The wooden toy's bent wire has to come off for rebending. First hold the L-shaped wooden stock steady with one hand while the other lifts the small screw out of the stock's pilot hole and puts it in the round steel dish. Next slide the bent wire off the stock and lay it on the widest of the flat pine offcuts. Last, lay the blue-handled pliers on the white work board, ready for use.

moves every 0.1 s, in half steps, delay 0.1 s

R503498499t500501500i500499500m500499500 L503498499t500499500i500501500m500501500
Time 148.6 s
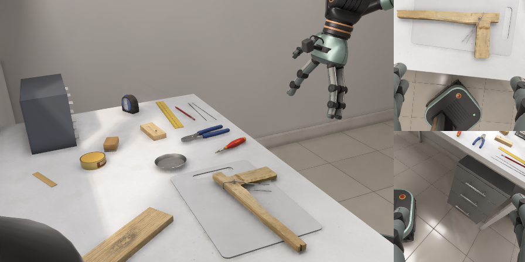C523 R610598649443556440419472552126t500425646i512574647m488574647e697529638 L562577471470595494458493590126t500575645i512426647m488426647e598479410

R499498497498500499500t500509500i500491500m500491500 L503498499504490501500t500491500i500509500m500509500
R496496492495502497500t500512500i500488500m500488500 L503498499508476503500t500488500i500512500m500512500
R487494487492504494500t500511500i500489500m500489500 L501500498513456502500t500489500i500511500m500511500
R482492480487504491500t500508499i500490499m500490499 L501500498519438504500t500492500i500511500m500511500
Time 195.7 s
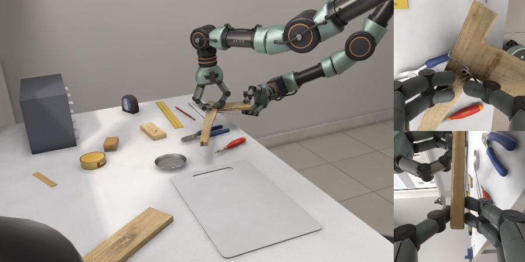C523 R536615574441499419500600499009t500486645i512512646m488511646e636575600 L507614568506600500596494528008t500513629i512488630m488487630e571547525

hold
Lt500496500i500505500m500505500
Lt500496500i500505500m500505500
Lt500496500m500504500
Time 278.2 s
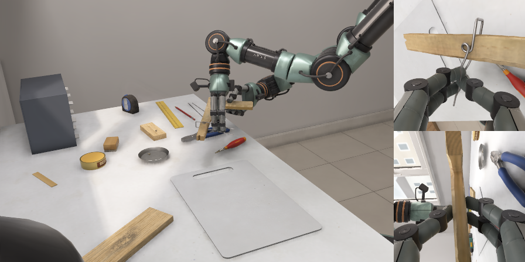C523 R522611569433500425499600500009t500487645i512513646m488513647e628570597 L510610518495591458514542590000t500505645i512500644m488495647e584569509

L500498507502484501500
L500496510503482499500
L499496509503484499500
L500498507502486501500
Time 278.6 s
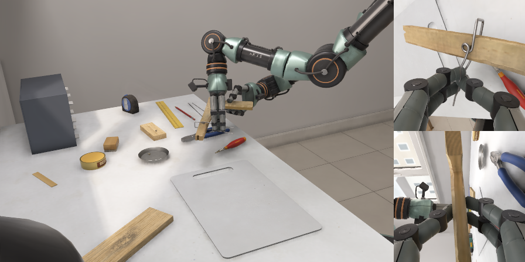C523 R522611569433500425499600500009t500487645i512513646m488513647e628570597 L510610520500591458504542591000t500505645i512500645m488495647e581567510

L501498506502488501500
L501496506502492501500
Rt500524487i500481491m500477489
L502498501500498500500m500516492
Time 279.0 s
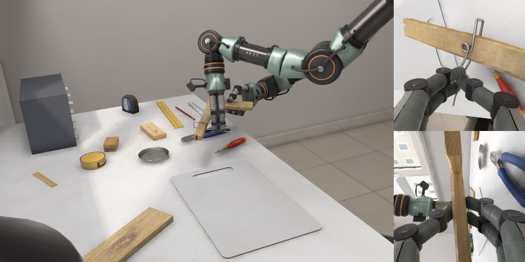C523 R522611569433500426499600500009t500487645i512513646m488513647e628570597 L509610521502591459499541591000t500505645i512500645m488495647e580565511

hold
hold
L499496494t500481490i500513493m500518491
L496496488t500480488i500514492m500519490
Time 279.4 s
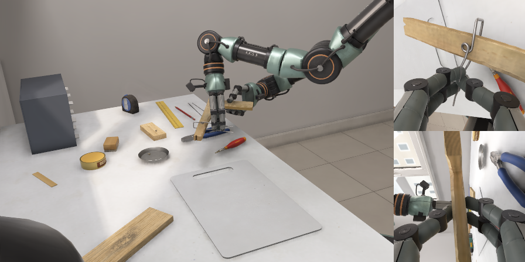C523 R522611569433499425499600500009t500487645i512513646m488513647e628570597 L509610521502591458499542591000t500505645i512500645m488495647e579565511

L494496481t500479488
L493496478i500514492m500520489
L493498475
L493498478
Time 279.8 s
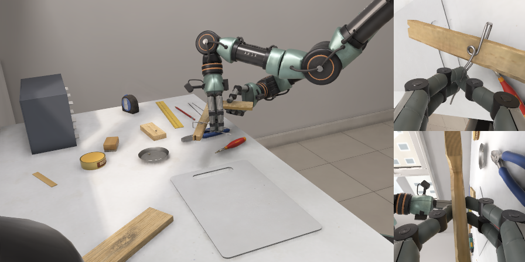C523 R522611569433499425499600500009t500487645i512513646m488513647e628570597 L508610517502591459499541591000t500505645i512501644m488494647e579565508

hold
hold
hold
Lt500489495i500507497m500511495
Lt500499500i500501500m500501500
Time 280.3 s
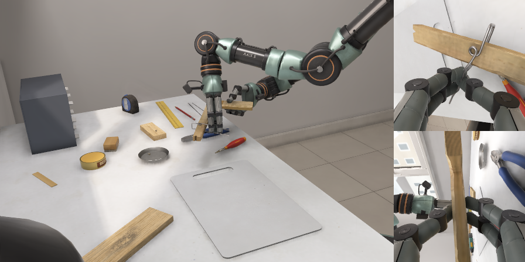C523 R522611569433499425499600500009t500487645i512513646m488513647e628570597 L507610516502591459499541591000t500505645i512501644m488494647e578565508

Lt500502500i500499500m500499500
Lt500503500i500497500m500497500
Lt500503499i500496499m500496499
Lt500508499i500489500m500492499
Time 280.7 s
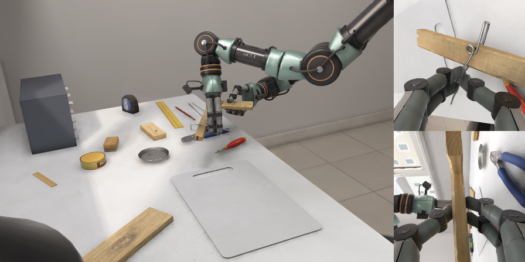C523 R522611569433500425499600500009t500487645i512513646m488513647e628570597 L507610516502591459498541591000t500508645i512499645m488492648e578565507

Lt500509500i500488501m500491499
Lt500506501i500490502m500494500
Li500494502m500498500
hold
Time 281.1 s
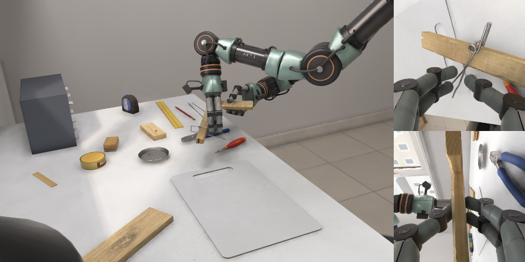C523 R522611569433500425499600500009t500487645i512513646m488513647e628570597 L507610516502591459498541591013t500516645i512488645m488484647e578565507

Lm500501500
hold
R503496499 Li500499500
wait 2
L503498499496508502500
L504500501494518505500
L505502503493524507500
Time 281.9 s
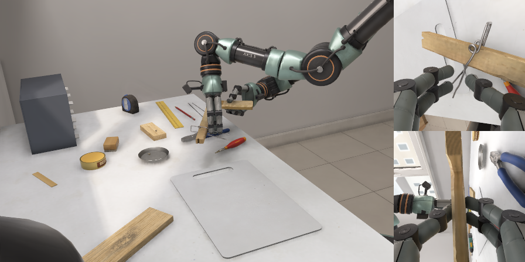C523 R522611569433500425499600500009t500487645i512513646m488513647e628570597 L507610516500590457501543590014t500516646i512485646m488485647e580567508

L508504503492526509500
L507506505492524509500
L505506503494518505500
L503504502495512504500
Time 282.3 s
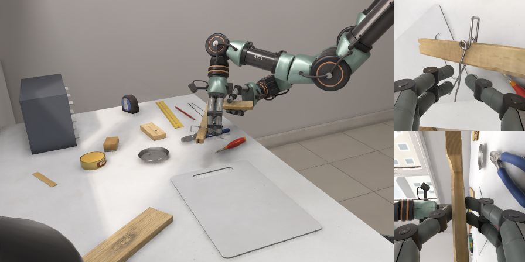C523 R522611569433500425499600500009t500487645i512513646m488513647e628570597 L507611516487588453514548587014t500516646i512485646m488485647e587571509

L502504501
L503502502499502502500
L502498501
hold
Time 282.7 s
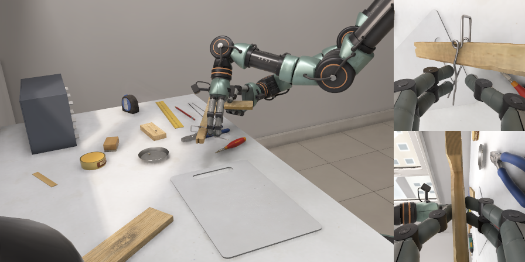C523 R522611569433500425499600500009t500487645i512513646m488513647e628570597 L507612517484587452517550585014t500516646i512485646m488485647e588571510

hold
hold
Lt500495500i500504500m500504500
Lt500494500m500505500
Lt500494500i500504500m500505500
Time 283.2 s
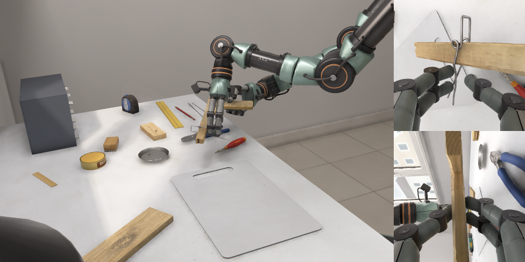C523 R522611569433500425499600500009t500487645i512513646m488513647e628570597 L507612517484587453517550585008t500513646i512487646m488487647e588571510

Lt500494500i500505500m500505500
Lt500494500i500505500m500505500
Li500505500m500505500
Li500505500m500505500
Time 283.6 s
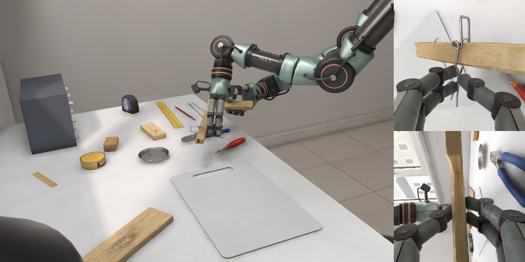C523 R522611569433500425499600500009t500487645i512513646m488513647e628570597 L507612517484587453517550585000t500506646i512493647m488493647e588571510

Lt500496498i500502499m500503499
Lt500493497i500504498m500504498
Lt500490495i500505497m500506497
Lt500491496
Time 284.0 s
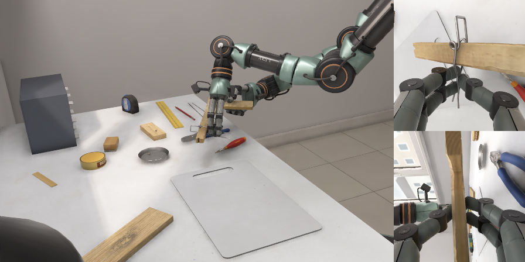C523 R522611569433500425499600500009t500487645i512513646m488513647e628570597 L507612517484587453517550585000t500504645i512494646m488494647e588571510

Li500506498m500507497
L503496499499500494500
L503496499498500492500
L501496498500500490500
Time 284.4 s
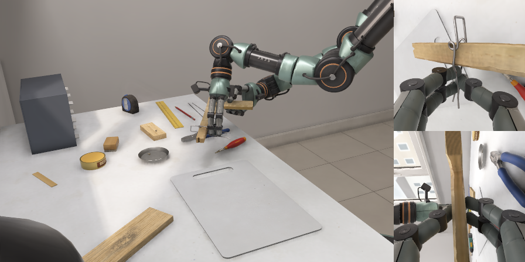C523 R522611569433500425499600500009t500487645i512513646m488513647e628570597 L507612517487587452519550585000t500504645i512495646m488494647e586570510

L502498494498500492500
L499496487
L499498480m500507497
L499498477
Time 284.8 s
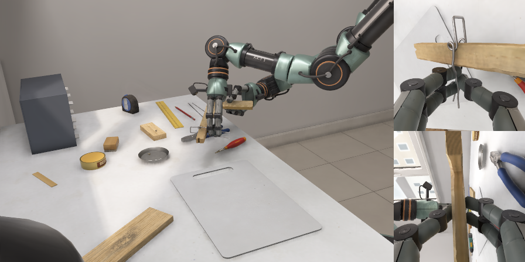C523 R522611569433500425499600500009t500487645i512513646m488513647e628570597 L507612515490587451521550584000t500504645i512495646m488494647e585569509

L500498476
L501498481
L500498486
hold
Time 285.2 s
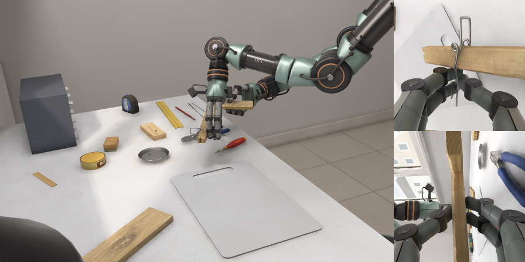C523 R522611569433500425499600500009t500487645i512513646m488513647e628570597 L506612511490587451521550584000t500504645i512496646m488494647e585570506

hold
hold
L502498497
L501498491500498500500
L501498484500496500500
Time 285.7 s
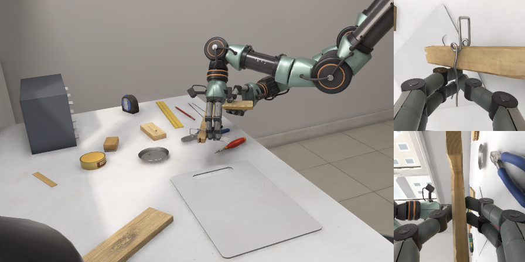C523 R522611569433500425499600500009t500487645i512513646m488513647e628570597 L506612510490587451520550584000t500504645i512496646m488494647e584571505

L500496478500494500500
L500498476502492501500
L500498476502494501500
L501498481500496500500
